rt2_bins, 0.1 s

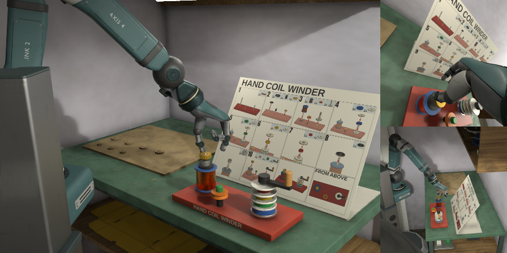R 263 -378 125, 0 1 -100, 43 -90 -1, 23, tips 17 20 124, 15 73 125, 6 43 74. Base. Camera -767 -462 495, 95 13 -29, 13 -99 -4

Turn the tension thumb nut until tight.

0 128 128 128 128 128 128 198 127 128 128 128 128 128 128 128 128 128 128 128
